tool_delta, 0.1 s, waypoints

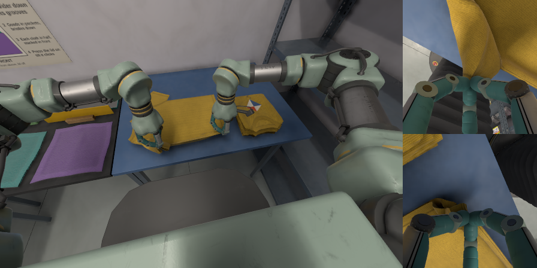R 88 495 369, 3 99 -13, -74 -7 -67, 0, tips 0 -8 143, 5 3 142, -7 5 142. L -163 454 278, 3 99 -13, 28 12 95, 0, tips 0 9 143, 6 -4 143, -4 -3 142. Base. Head -12 54. Camera 549, 0 82 58, 100 0 0

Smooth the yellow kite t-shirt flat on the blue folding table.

R508504507503494500514t500518489i479488482m523486482 L487478524494503500517t500481488i477514481m522513482 B500500500 E499500
